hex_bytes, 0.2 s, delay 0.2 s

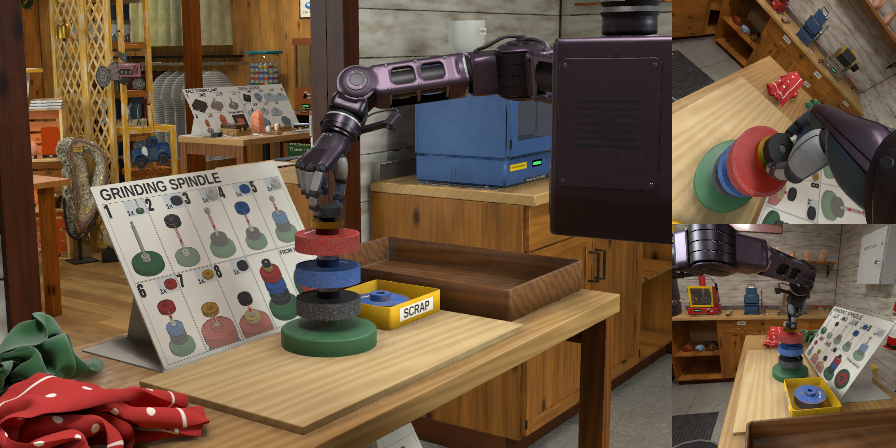R -17 241 1523, 0 100 0, -61 0 -79, 21, tips 12 16 104, 12 63 105, 6 37 58, -8 34 53, -18 33 48. Base. Camera 1325, 0 17 99, 100 2 0

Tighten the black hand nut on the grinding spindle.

800800800804801AFDEB98008008008008008008008007F27FA8007F47F48027F1800800800
